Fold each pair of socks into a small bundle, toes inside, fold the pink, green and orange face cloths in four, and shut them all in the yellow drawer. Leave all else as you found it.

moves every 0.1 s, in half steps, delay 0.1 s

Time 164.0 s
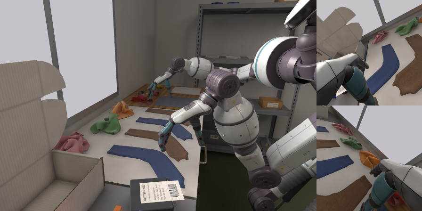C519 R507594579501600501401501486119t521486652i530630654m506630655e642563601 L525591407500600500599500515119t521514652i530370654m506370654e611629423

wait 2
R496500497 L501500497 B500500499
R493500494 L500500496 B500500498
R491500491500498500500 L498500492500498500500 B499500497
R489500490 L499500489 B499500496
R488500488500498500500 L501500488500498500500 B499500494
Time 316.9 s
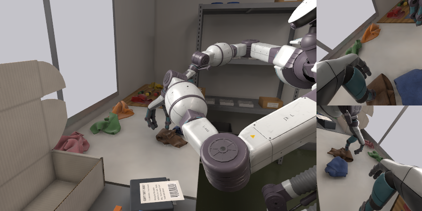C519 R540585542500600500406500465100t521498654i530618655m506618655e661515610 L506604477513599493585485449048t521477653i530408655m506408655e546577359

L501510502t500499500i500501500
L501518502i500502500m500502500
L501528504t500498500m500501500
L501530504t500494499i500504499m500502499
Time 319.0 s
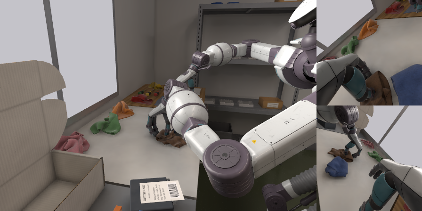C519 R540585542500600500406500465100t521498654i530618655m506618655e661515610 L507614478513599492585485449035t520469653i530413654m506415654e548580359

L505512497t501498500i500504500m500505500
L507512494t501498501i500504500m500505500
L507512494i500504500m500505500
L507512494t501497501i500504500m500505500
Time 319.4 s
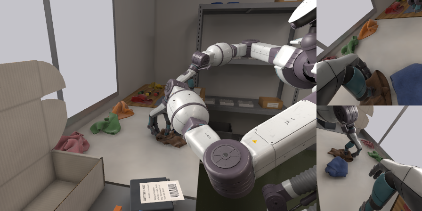C519 R541585542500600500406500465100t521498654i530618655m506618655e661515610 L508613477513599493585485449024t520465653i530419654m506421654e548581358

Lt501498501i500504500
L505514495500500500500t501498500i500504500m500504500
L507514494t501497500i500504500m500504500
L507514494t501497500i500505500m500505500
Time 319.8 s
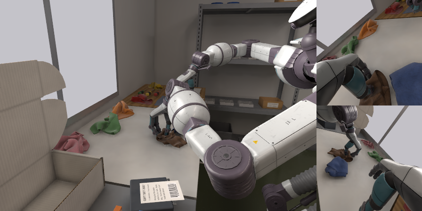C519 R540585542500600500406500465100t521498654i530618655m506618655e661515610 L509613477513599492585485449016t520460652i530423655m506425655e548581357

L507514494i500505500m500505500
L507514494t501498501i500505500m500506499
L507514494t501498501i500506500m500507499
L507514496t501497501i500506500m500507499
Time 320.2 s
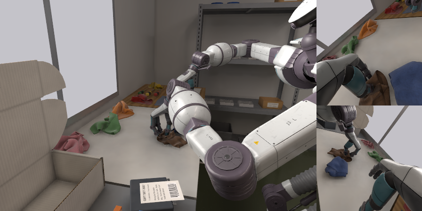C519 R541585542500600500406500465100t521498654i530618655m506618655e661515610 L510613476513599493585485449009t521458653i530427655m505429655e549581357

Lt500496500i500507499m500507499
Lt500501500i500508499m500503499
L503516497i500508499
Lt501495499i500504498m501504498
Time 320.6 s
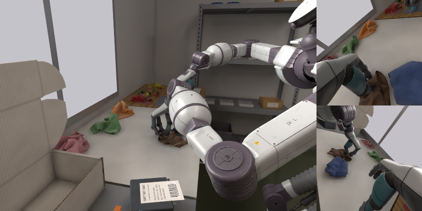C519 R541585543500600500406500465100t521498654i530618655m506618655e661515610 L510613476513599493585485449006t520459653i530433656m505431656e549581357

Lt502484496i499509496m501507497
Lt504475492i499514493m501510495
Lt504471489i499518492m501511494
Lm501511495
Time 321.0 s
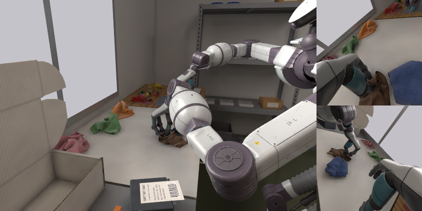C519 R541585542500600500406500465100t521498654i530618655m506618655e661515610 L510613476513599493585485449002t520456653i530433655m506433655e549581356

Lt504473490
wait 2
L501508498
L501500498500502500500
L501492496501504502500
L503484495
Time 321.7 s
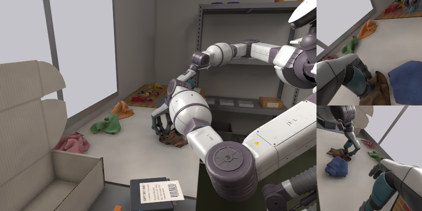C519 R540585543500600500406500465100t521498654i530618655m506618655e661515610 L510613476513599492584485448002t520456653i530433655m506433655e549581356

L505478495501504502500
L507474494501504502500
L507476494503504503500
L506478492503504503500
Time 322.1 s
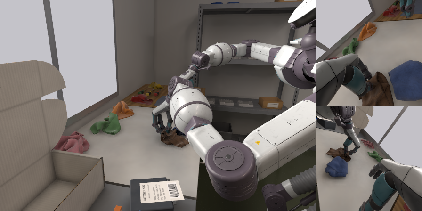C519 R540585542500600500406500465100t521498654i530618655m506618655e661515610 L511608475511599492583487446001t520455653i530433655m506434655e548579354

L506480490503506503500
L508478490503506503500
L511480487503506503500
L512480484503508503500
